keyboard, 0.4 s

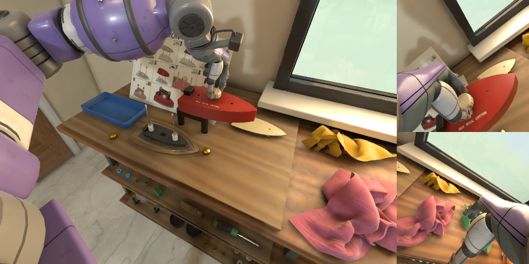R 382 240 49, 0 100 0, 65 0 76, 96, tips 15 -12 123, 21 106 124, 4 106 125, -13 107 122. L 44 243 421, -3 100 1, -47 -1 -88, 28, tips 15 -26 124, 23 -68 125, 6 -69 125, -10 -43 56. Base. Head 41 43. Camera 458, 0 68 73, 100 0 0

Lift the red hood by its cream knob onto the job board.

L> d75 f53 s9 x15
